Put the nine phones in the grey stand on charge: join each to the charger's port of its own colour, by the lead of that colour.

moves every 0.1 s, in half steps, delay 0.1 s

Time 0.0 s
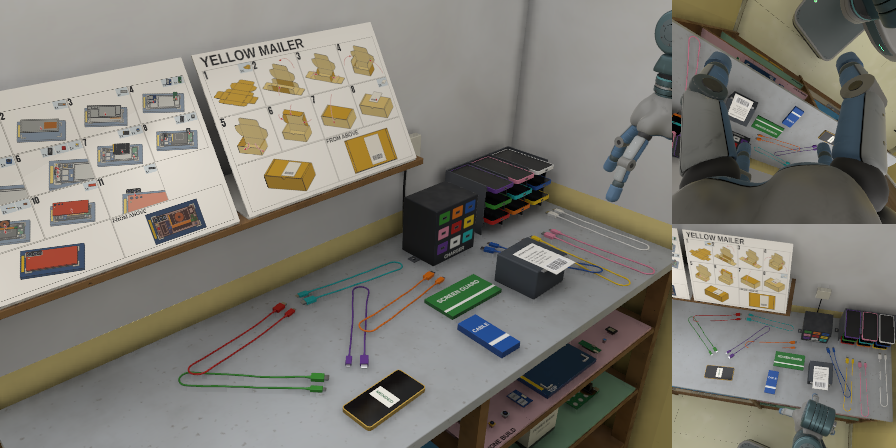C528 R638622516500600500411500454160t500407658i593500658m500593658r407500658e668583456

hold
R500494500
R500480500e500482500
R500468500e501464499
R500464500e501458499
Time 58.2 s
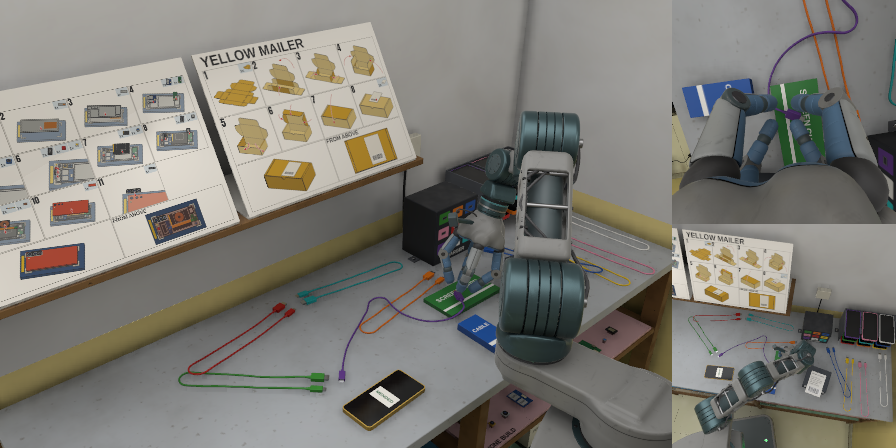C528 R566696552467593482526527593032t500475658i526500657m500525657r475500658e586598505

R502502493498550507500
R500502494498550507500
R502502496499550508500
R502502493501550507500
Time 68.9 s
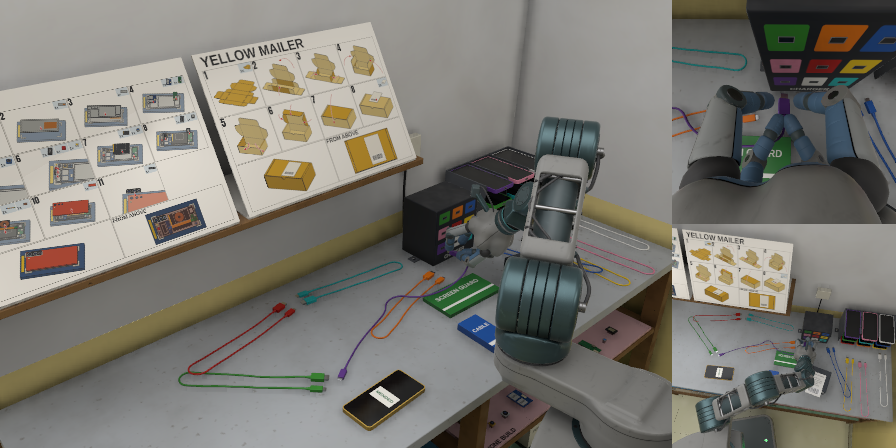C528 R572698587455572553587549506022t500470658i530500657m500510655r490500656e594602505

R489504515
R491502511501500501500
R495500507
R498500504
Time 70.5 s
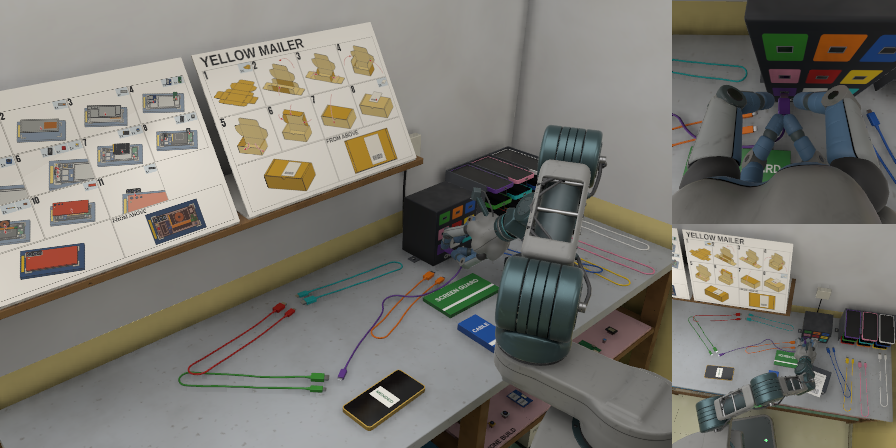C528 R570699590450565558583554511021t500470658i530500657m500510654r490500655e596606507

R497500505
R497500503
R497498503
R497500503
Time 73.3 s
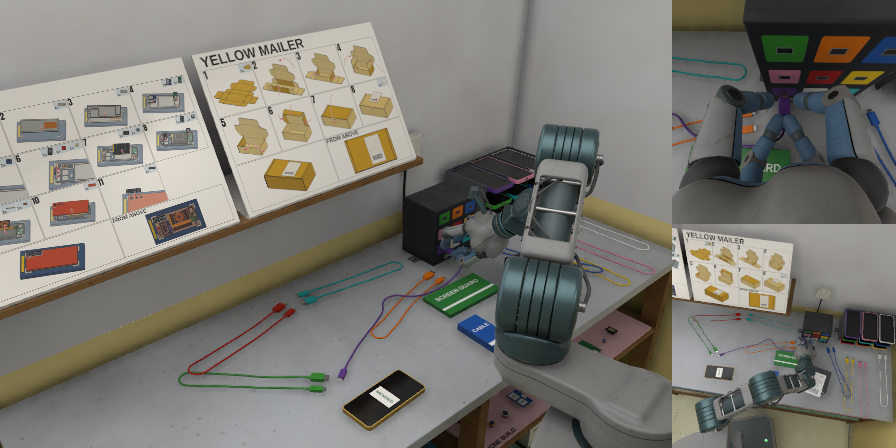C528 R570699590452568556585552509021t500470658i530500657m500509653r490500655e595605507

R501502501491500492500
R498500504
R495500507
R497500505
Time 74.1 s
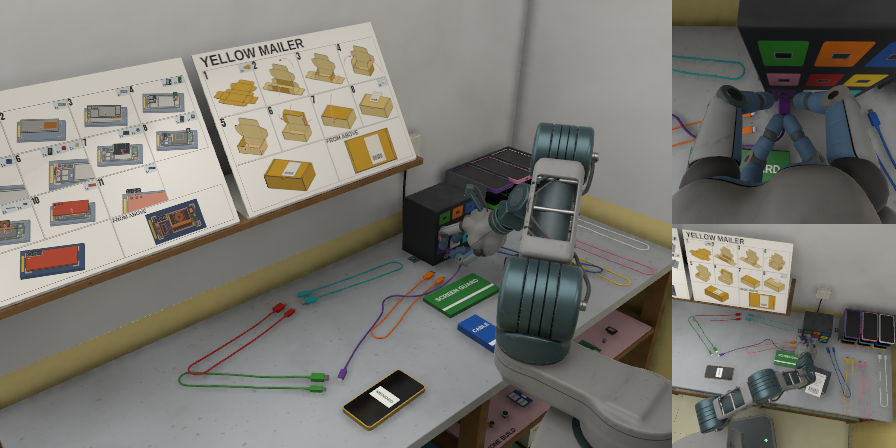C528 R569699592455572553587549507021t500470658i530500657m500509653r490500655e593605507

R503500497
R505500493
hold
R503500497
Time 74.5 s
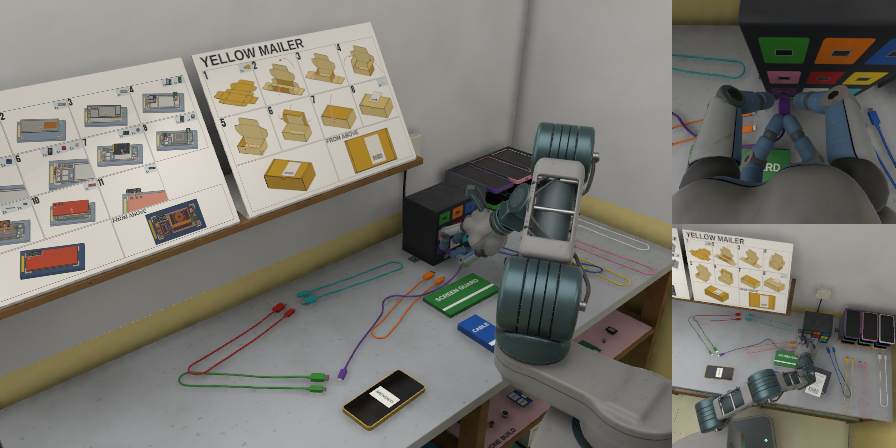C528 R570699591455572553587549507021t500470658i530500657m500509653r490500655e593604507

R501500499
R500500497
R497498500
R496500504
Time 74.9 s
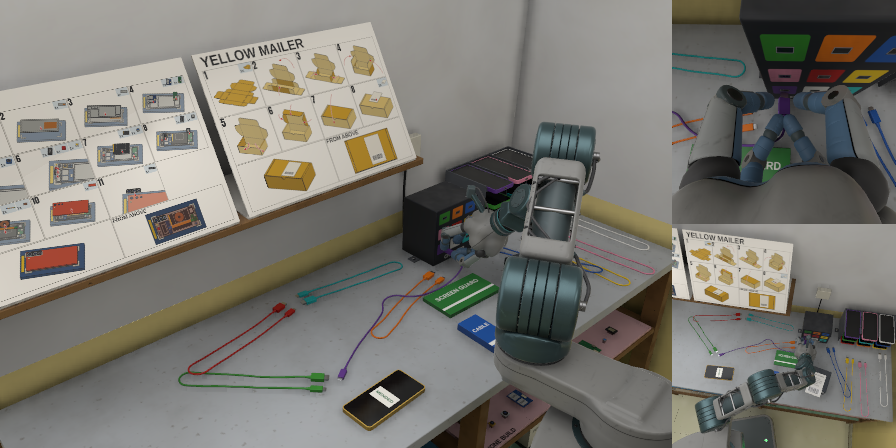C528 R570699590455572553587549507021t500470658i530500657m500509653r490500655e593604507

R495500507499500499500
R497500505
hold
hold
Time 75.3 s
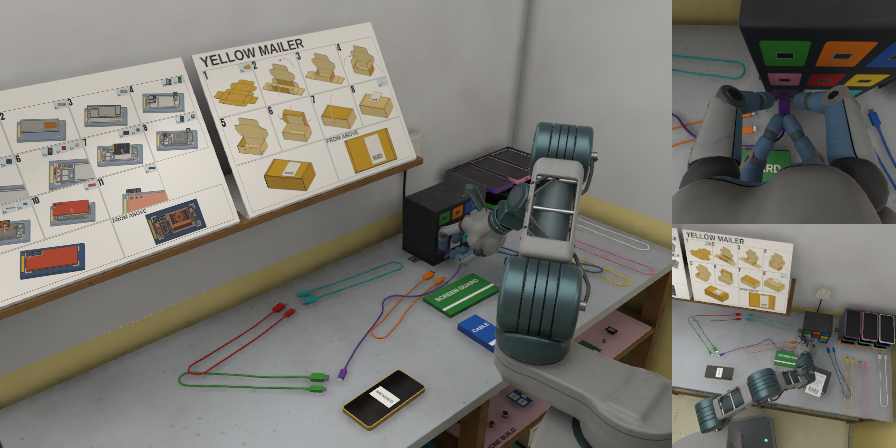C528 R569699591455572552587549507021t500470658i530500657m500509653r490500655e593604507

hold
R496500504
R494500505
hold
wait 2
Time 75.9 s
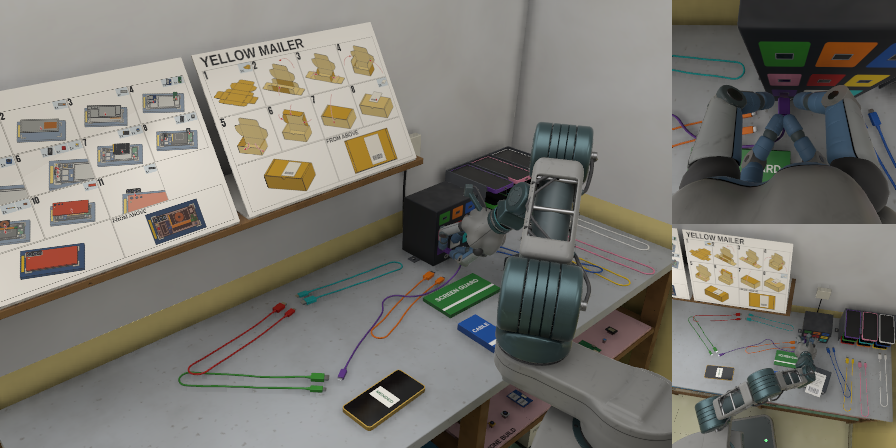C528 R569699591455573552587549507021t500470658i530500657m500509653r490500655e593604507

R495500507497500505500
R495500507494500511500
R495500510491500514500
R495500510491500514500
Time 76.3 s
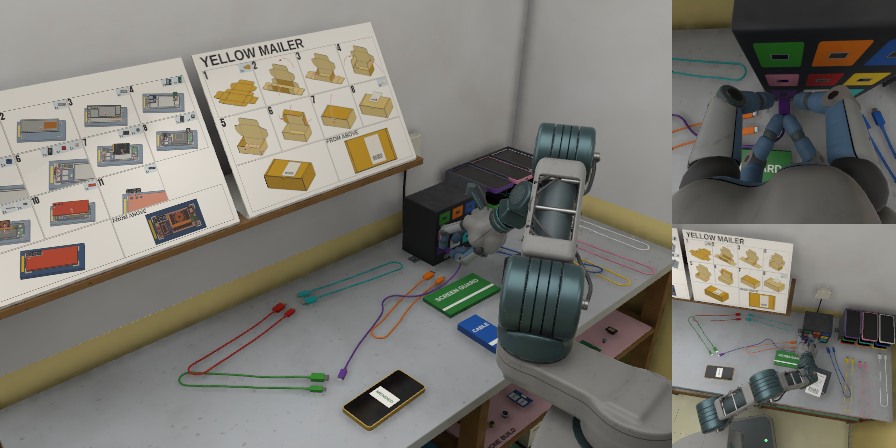C528 R569699592452572550585553504021t500470658i530500657m500509653r490500655e594605508

R494500508495498510500
R494500505500498503500
R493500504509500492500
R491500502515500484500
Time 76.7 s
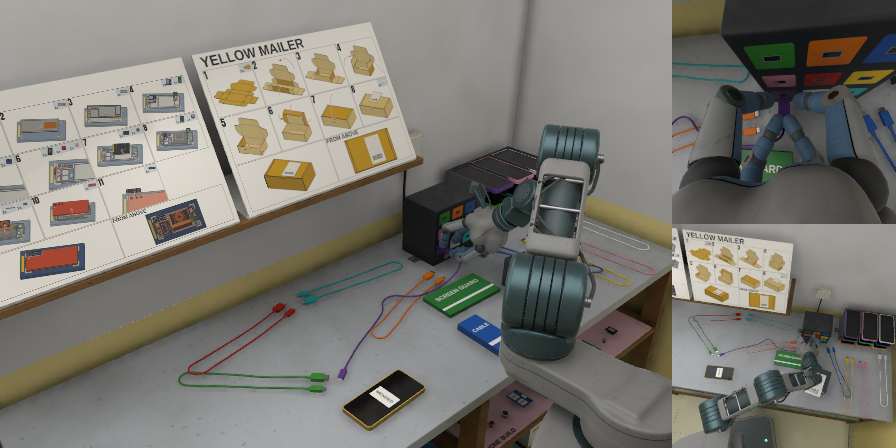C528 R569699592449572547583556503021t500470658i530500657m500510653r489500655e597607511

R490500501518500481500
R490500501517500483500
R493500501514500485500
R493500501511500488500
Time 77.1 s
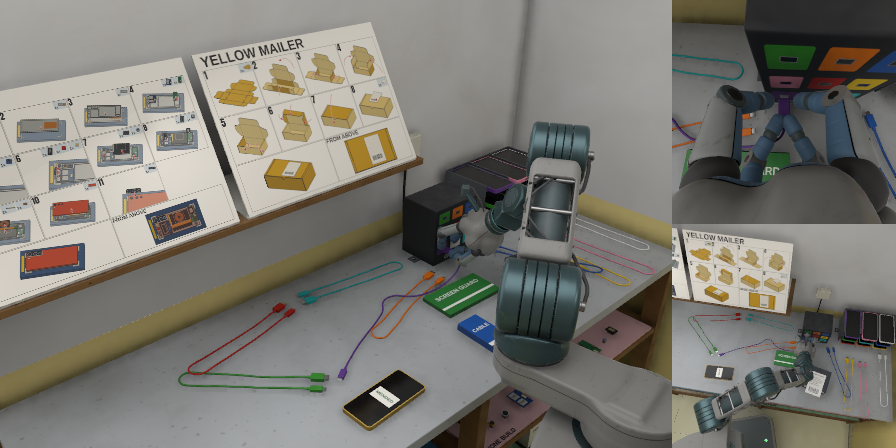C528 R568699592459572556589545508021t500470658i530500657m500510653r490500655e591604507

R494500502506500492500
hold
R496500504497498505500
R497500505492498512500
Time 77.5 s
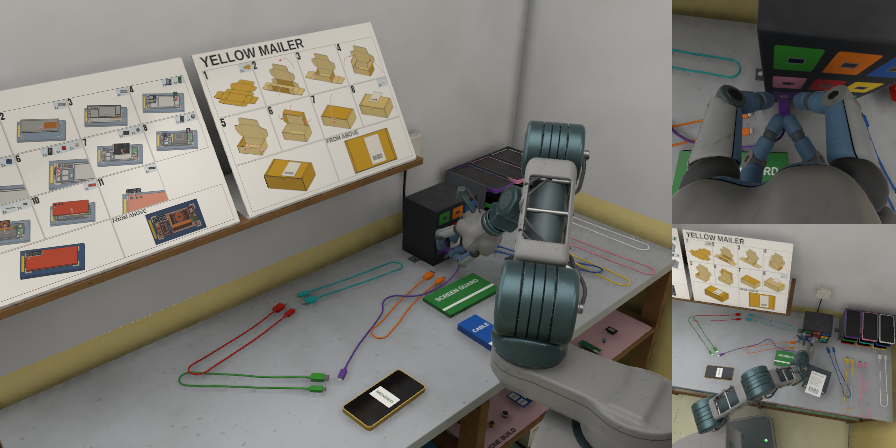C528 R568699592462572558591540510021t500470658i530500657m500510653r490500655e588603505

R498502504491500514500
R498500504492500512500
hold
hold
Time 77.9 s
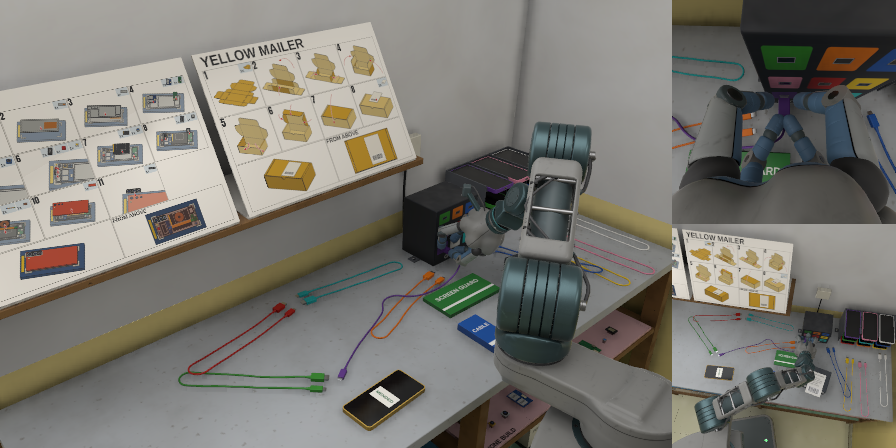C528 R568699592456572553587548507021t500470658i530500657m500510653r490500655e592604507

R497500503499500501500
hold
hold
hold
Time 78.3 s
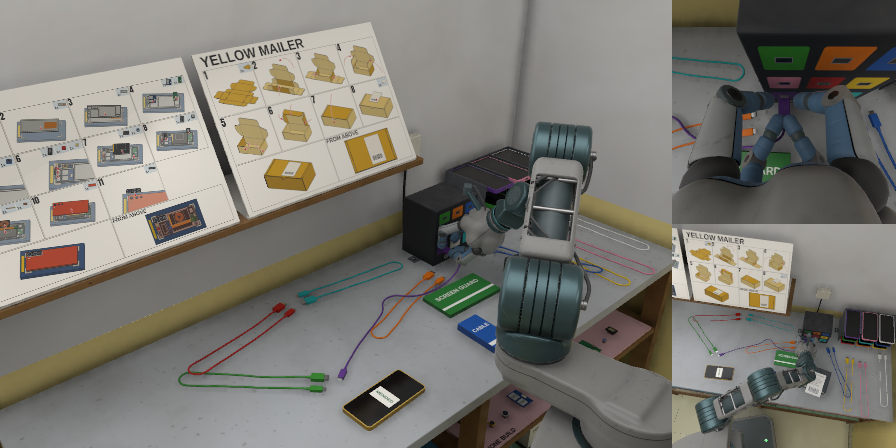C528 R568699592455573552587549506021t500470658i530500657m500510653r490500655e592604508

R496500504504500502500
R496500504505500503500
R494500505507500505500
R494500505505500506500
R493500507505502506500
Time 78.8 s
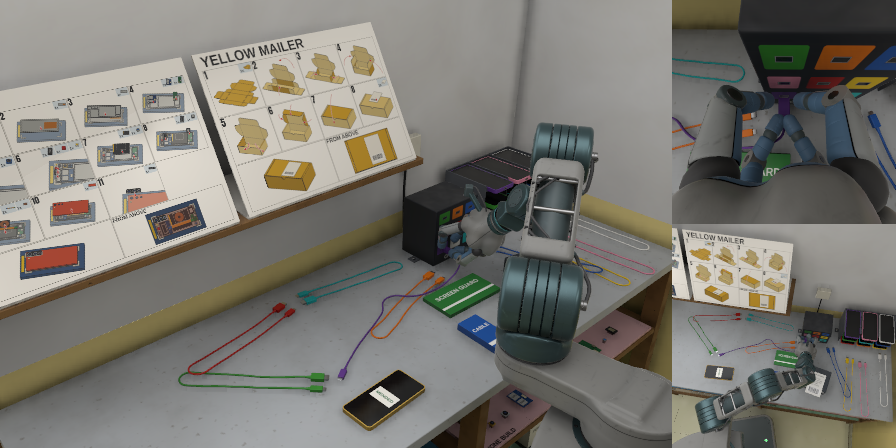C528 R568699592454570555586551507021t500470658i530500657m500510653r490500655e593605508

R493500507507502505500
R490500509
R489500512
R488500513
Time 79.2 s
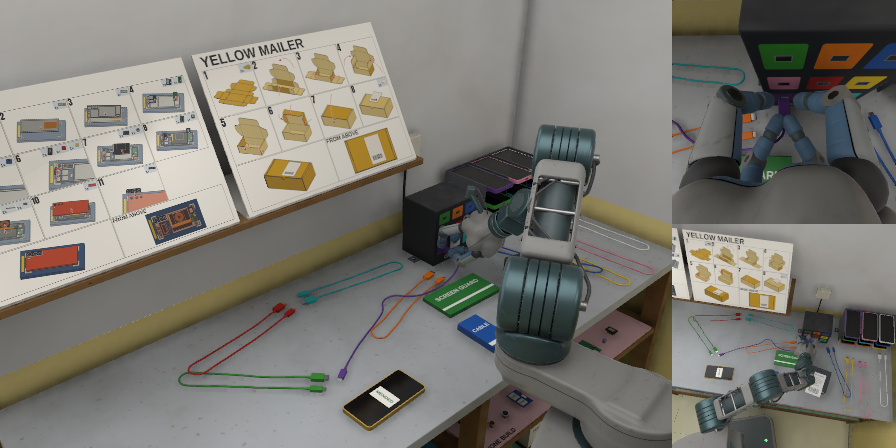C528 R568699592453568557585552508021t500470658i530500657m500510653r490500655e594606508

R488500513
hold
R488500513
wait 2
R491500511t500505500i495500500m500519505r482500503
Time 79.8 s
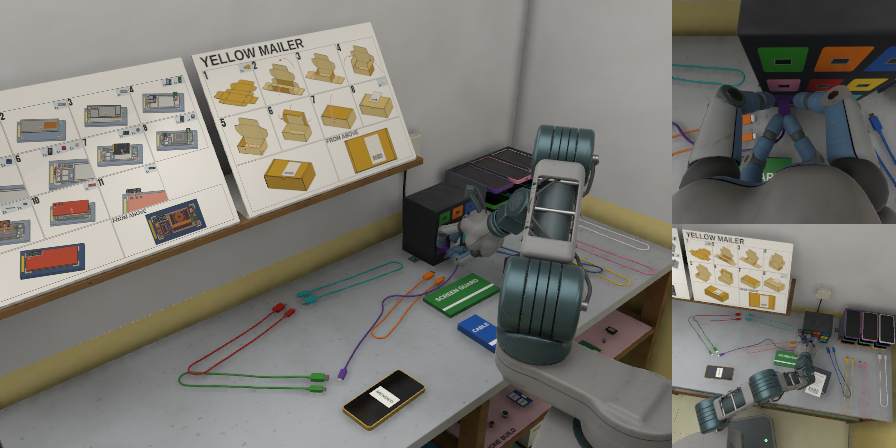C528 R568699593453568556585552507021t500470658i530500657m500510653r490500655e593606508

R494500505m500522506r479500503
R497502500i496500500m500525506r477500503
R503502492m500510502r487500502
Rm500499500r500500501
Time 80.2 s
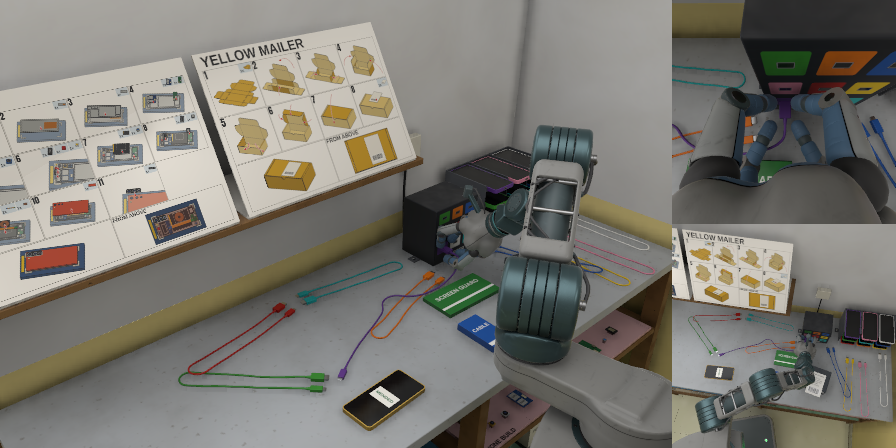C528 R567699593453567557585553508037t500474657i526500657m500530658r470500658e593606508

R503500497m500494499r506500500
R503498497
R506496495
R509490489
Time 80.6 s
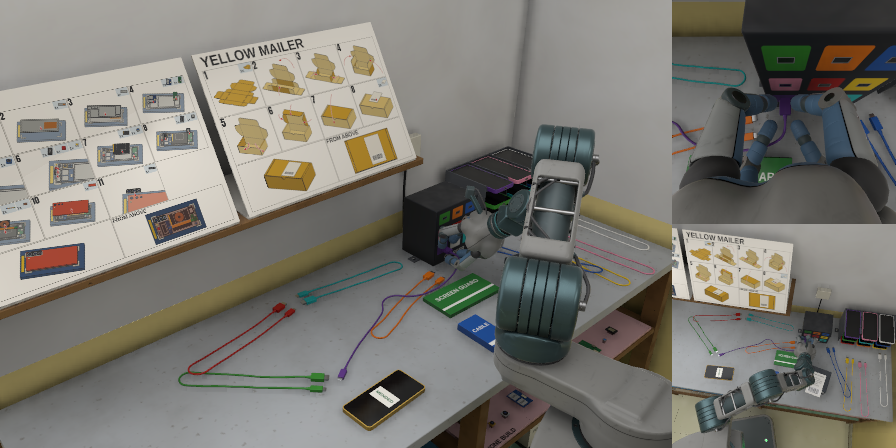C528 R568699592453567557585553508033t500474657i526500657m500527658r473500658e594606508

R511488485
R517486477
R523486474
R518490481
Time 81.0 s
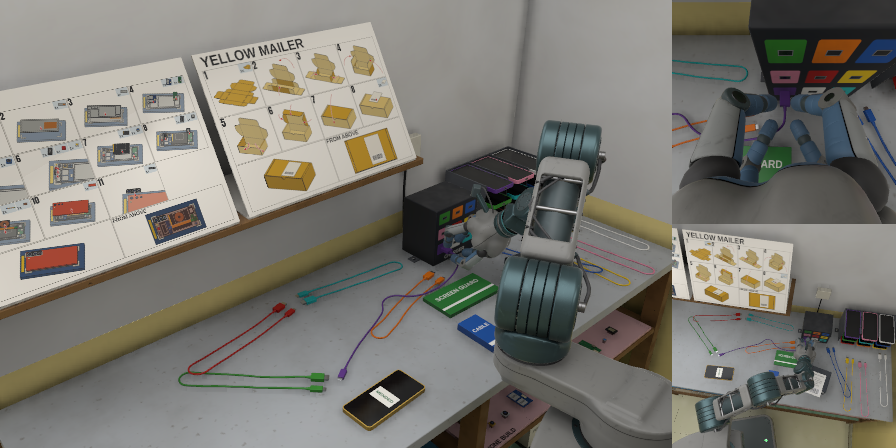C528 R571696588453567557585552508033t500474657i526500657m500526657r474500658e595603505

hold
hold
hold
R512492484
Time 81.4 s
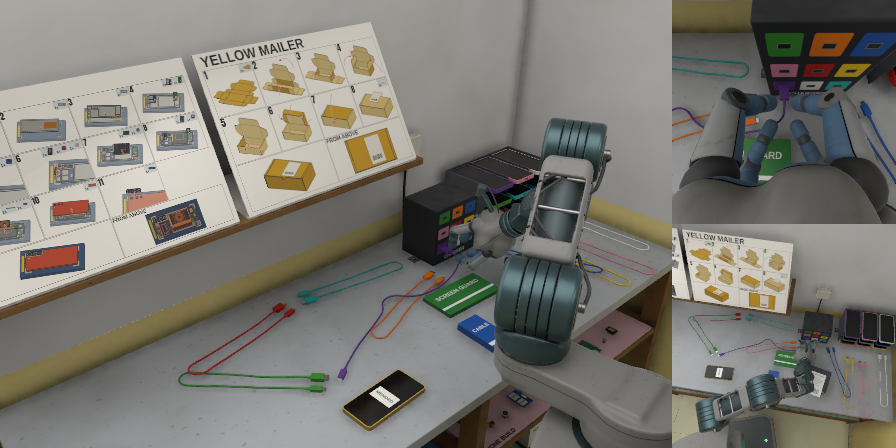C528 R573696587453567557585553508033t500474657i526500657m500526657r474500658e596601503

R527484468e512486474
R541474450e518480463
R549470441500498500500e524474458
R558470433e527470455
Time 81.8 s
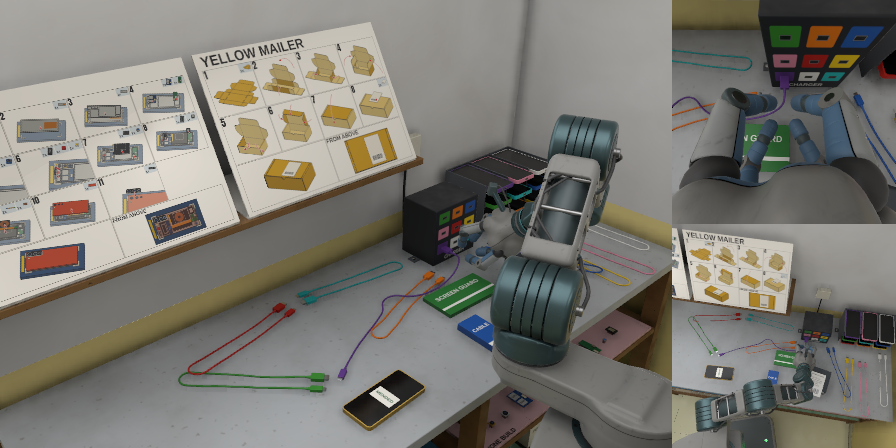C528 R578691580452567557585552509030t500474657i526500657m500524657r474500658e598598498

R558464436e523468450
R547464442e516468454
R543468446e514476458
R534474460e509484468
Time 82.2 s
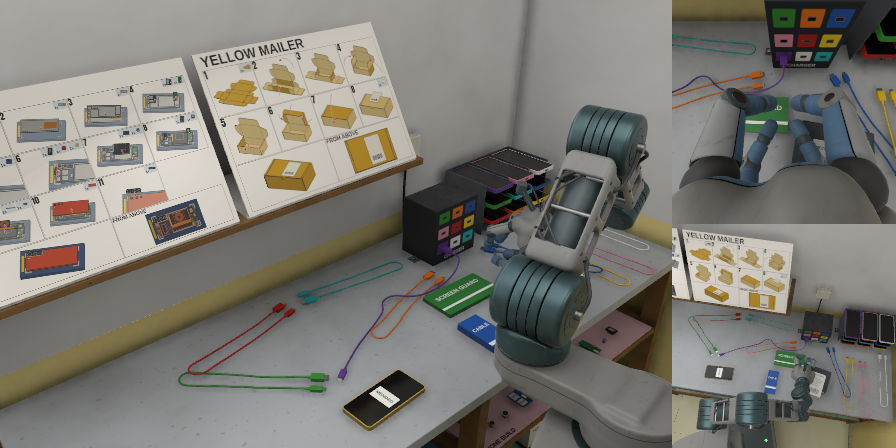C528 R590684566453567558585552509032t500474657i526500657m500525657r474500658e602592488

R523484472e506492479
R509492486e505496493
hold
hold
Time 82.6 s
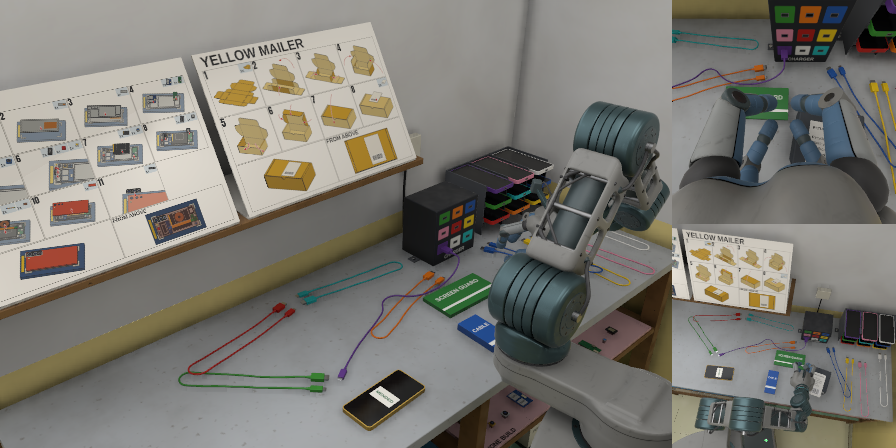C528 R594681561452567557585553509032t500474657i526500657m500526657r474500658e604589483

R500500500
R500500500
R481500503500494500500
R437500510500482500500
R376500514501464501500
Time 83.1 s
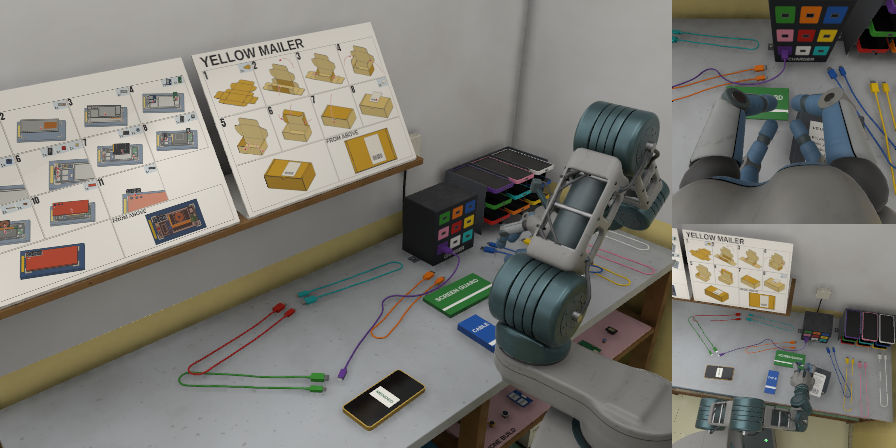C528 R591681562450567555584553512032t500474657i526500657m500526657r474500658e602589485

R318500509501448501500
R281498491501438501500
R265498467501436501500
R278500445501438501500
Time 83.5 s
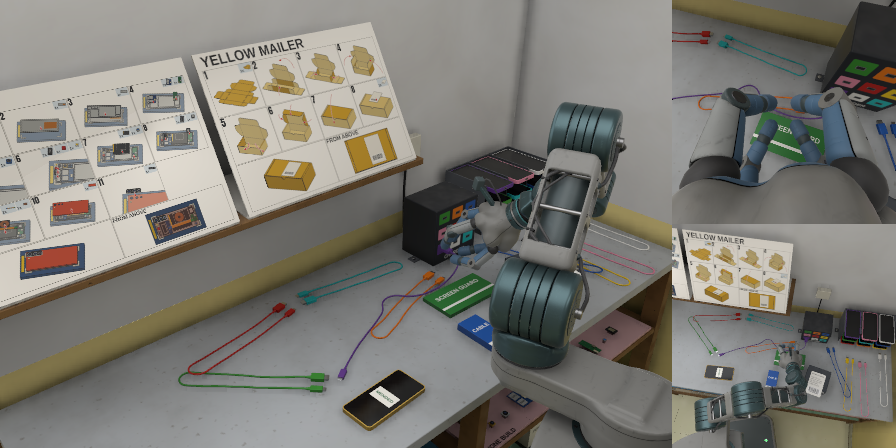C528 R557681562434566536575553539032t500474657i526500657m500526657r474500658e592591491

R315500436501448501500
R372500445500462500500
R434498468500480500500
R481498490
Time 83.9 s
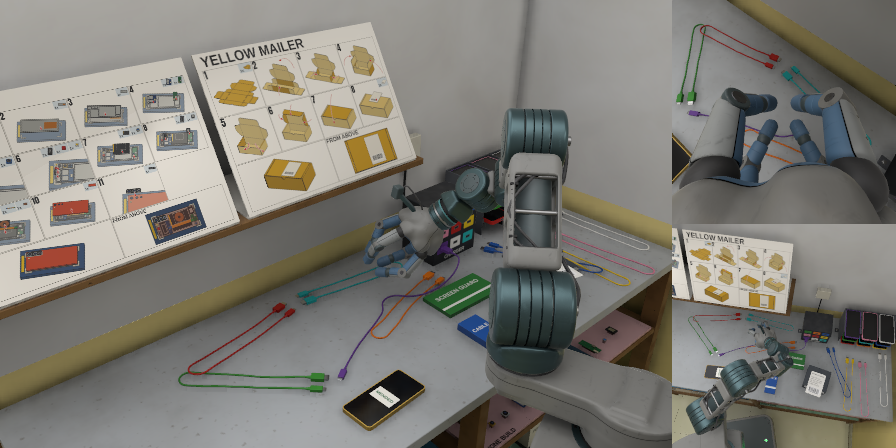C528 R518681550426566509555553564032t500474657i526500657m500526657r474500658e576594495

hold
hold
hold
R489520515
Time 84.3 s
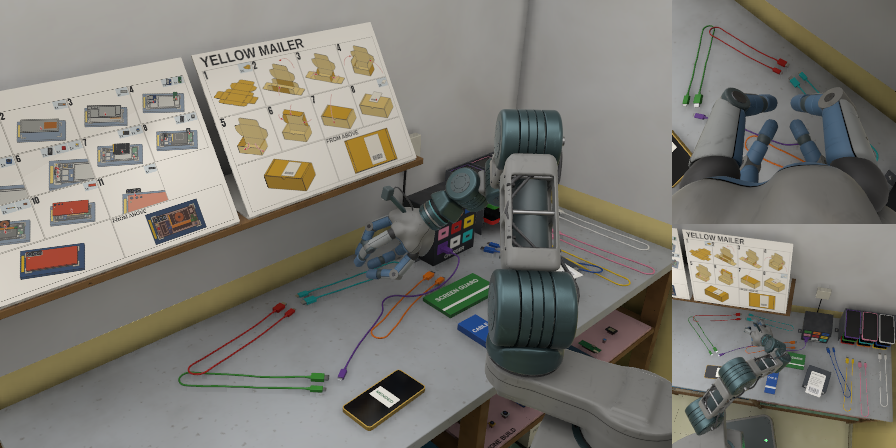C528 R515681548425566507553553566032t500474657i526500657m500526657r474500658e574594495

R476540530500500503500
R462558544
R460566551
R463558543
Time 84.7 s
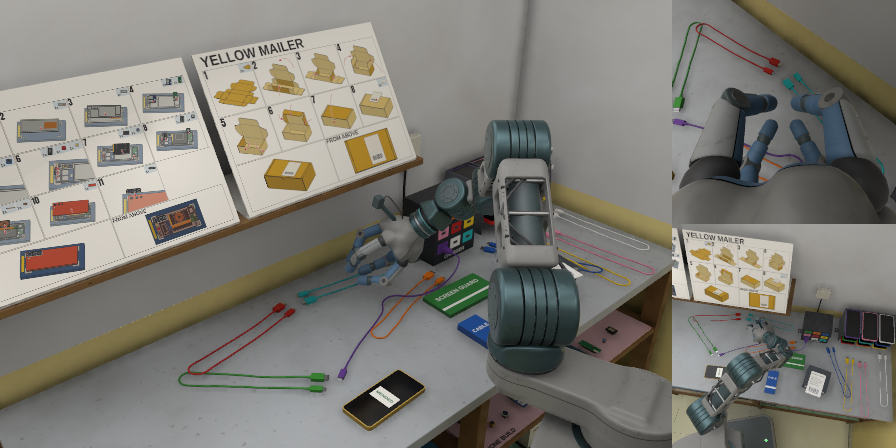C528 R509690555424565507553554566032t500474657i526500657m500526657r474500658e573601503

R474544534
R483526520
R492514512
hold
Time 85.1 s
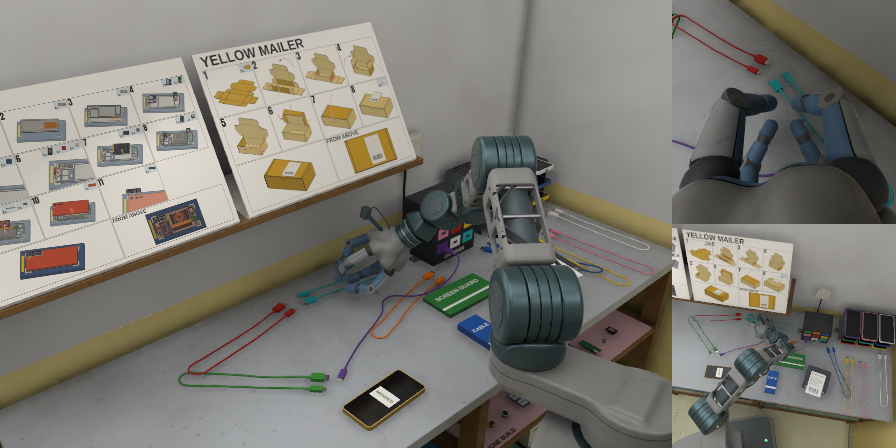C528 R504699561424565507553554566032t500474657i526500657m500526657r474500658e570610511

hold
R500500500
hold
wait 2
R487504501500492500500t500505500i496500500m500495500r506500500
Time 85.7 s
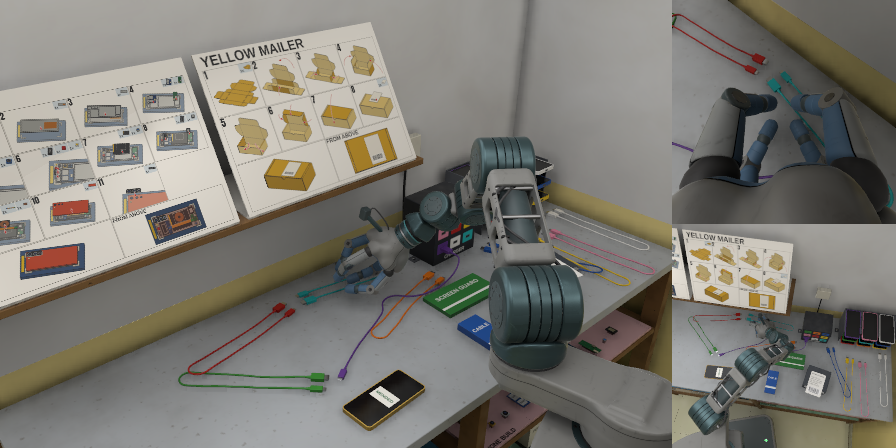C528 R504699562424565507553554566032t500474657i526500657m500526657r474500658e570611511

R471510504500484500500
R457514506500478500500t500505500i495500500m500495500r506500500
R450516507500474500500t500501500i499500500m500499500r502500499
R450516507500474500500t500508496i489500495m500489495r512500494
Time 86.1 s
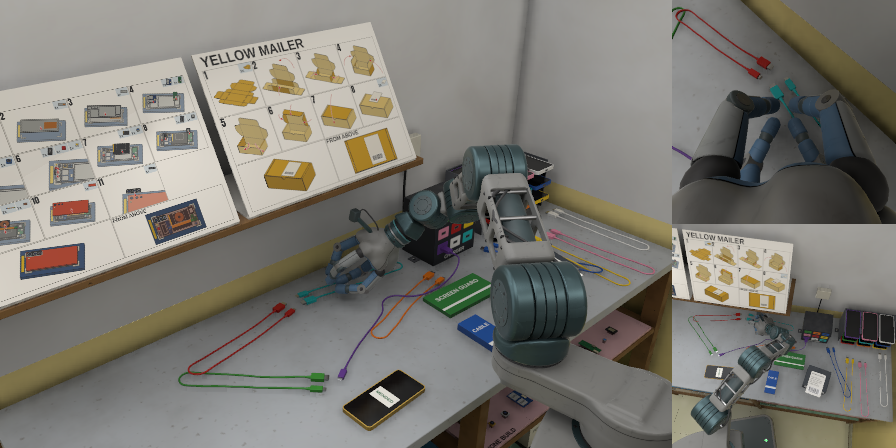C528 R497701562424565498544554572022t500480658i522500657m500521657r480500658e568616515

R457516506500478500500t500501500i498500500m500498500r501500500
R472518501500486500500t500506497i491500496m500491496r509500496
R482520497501492501500t500509495i485500492m500485492r515500492
R489516496t500498501i503500502m500503502r496500502
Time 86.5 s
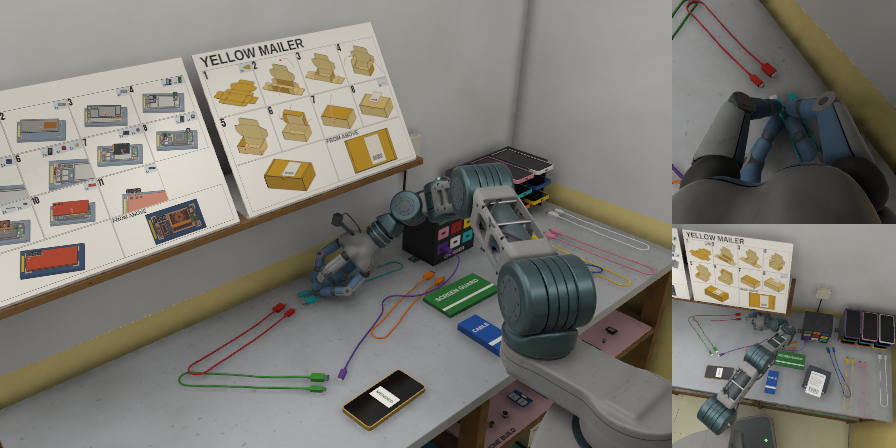C528 R489705563426566487534554577011t500484655i515500655m500514655r486500655e565628522

R490512495i507500504
R492510494
R493510495
hold
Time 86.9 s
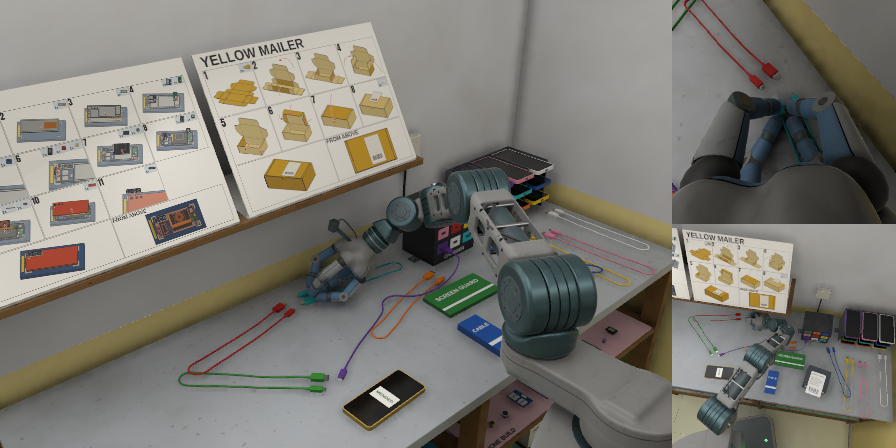C528 R487708562425565487533554578017t500481657i518500657m500518657r483500657e563631522

Rm500502501
Rm500503501r497500501
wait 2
R500508500m500504501r496500501
R500510500r496500502
Rm500505502r495500502
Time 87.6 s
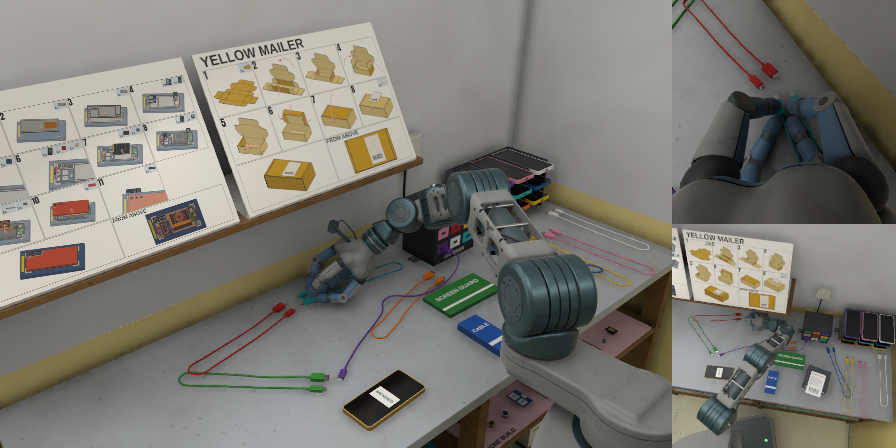C528 R487708562425565487533553578017t500481657i519500657m500517656r483500656e563631522

hold
Rm500506503r494500503
Rr493500503
Rm500507503
hold
Rt500488500i511500500m500490499r510500499
hold
Ri510500500r508500499
Rm501498501r502499501
Rm500495499r505500499
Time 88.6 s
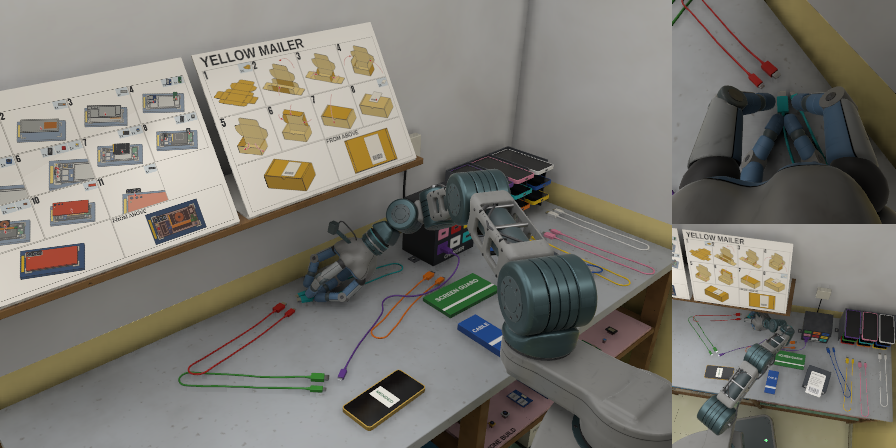C528 R487709562425565487533553578022t500470657i528500657m500511657r489500657e563631522

hold
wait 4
Rm500484491r516500491
Rm500483490r517500490
hold
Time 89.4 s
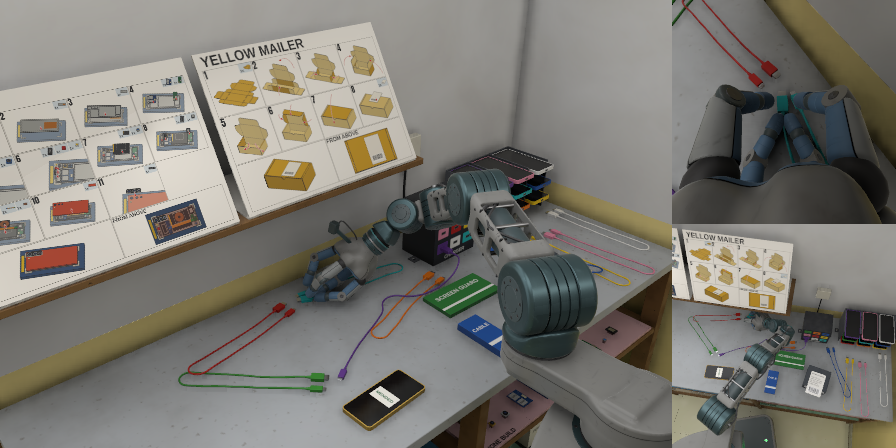C528 R487709562425565487533553578022t500469657i531500657m500510657r490500657e563631522

hold
hold
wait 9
R499500499t500507500i492500500m500501500r499500500
R499498499t500511500i488500500
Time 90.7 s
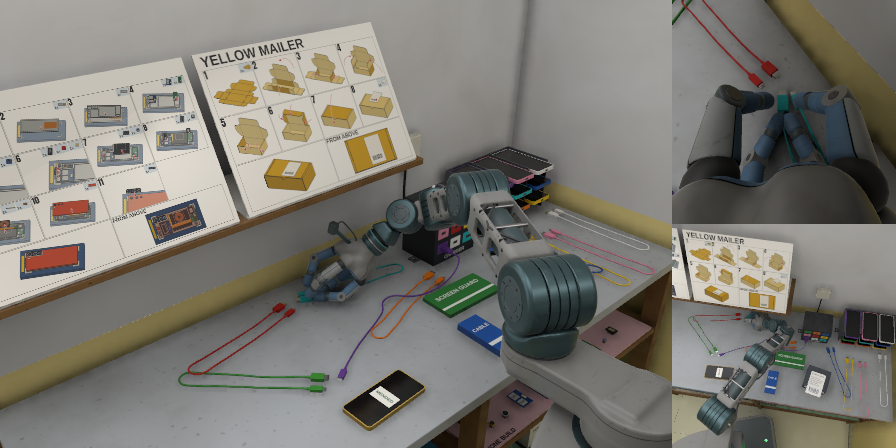C528 R487709562425565487533553578021t500469657i530500657m500510657r490500657e563632522

Rt500511501i488500500r499500501
Rt500502499i495500498m500493498r507500498
R500498500t500511493i481500489m500475487r525500487
R499496501t500503500i498500500m500508500r493500500
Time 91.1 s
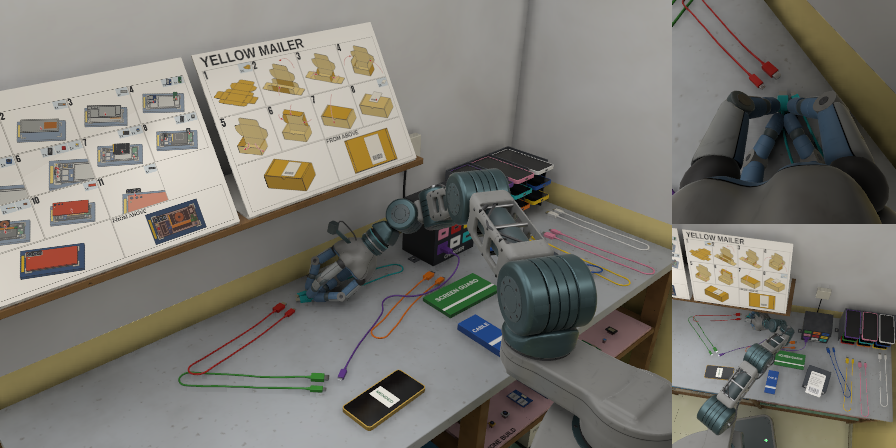C528 R487708562425565487533554578012t500479657i519500657m500510658r489500658e563631522

R499494501m500510499r491500499
Rm500511499r490500499
R495500497500496500500m500505500r492500499
R488504495500494500500m500500501
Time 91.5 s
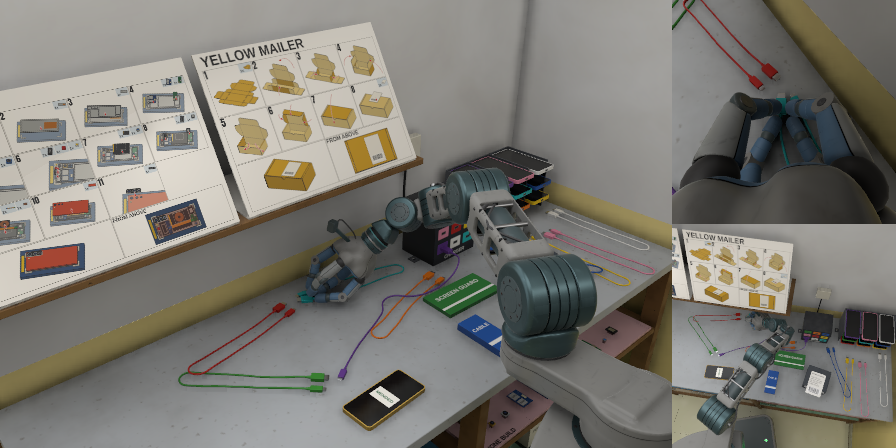C528 R487708562425565487533553578017t500483657i516500657m500518657r482500657e563631522

R488510495m500499501
R490512495r497500501
R492512497m500501501r497500502
Rr496500503
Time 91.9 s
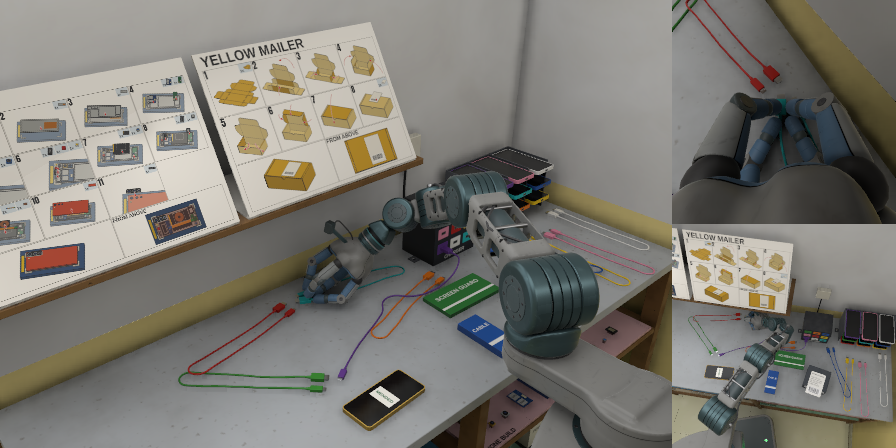C528 R485708561426565485531553579013t500483658i517500657m500515656r483500655e562633523

Rm500503502r496500504
Rm500504502r495500505
Rm500505502
hold
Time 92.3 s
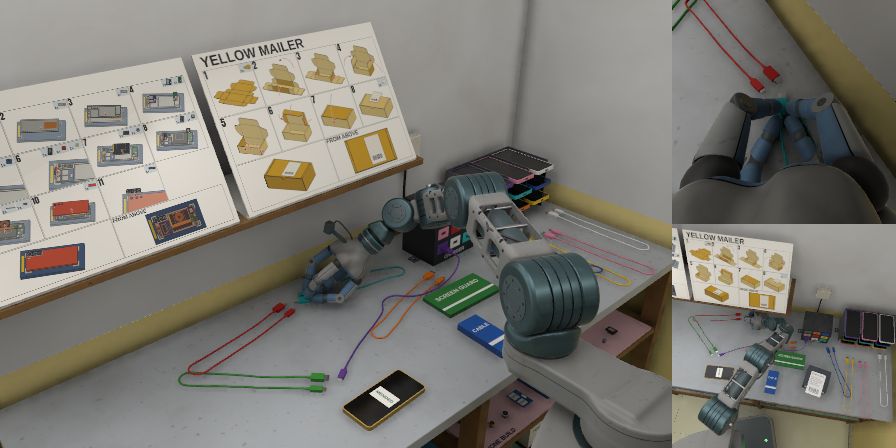C528 R485708561426565485531553579013t500483658i517500657m500514656r485500656e562633523

Rm500506502r493500504
Rt500488500i510500500m500488497r512500497
Rt500487500r511500498
Ri511500500r509500498
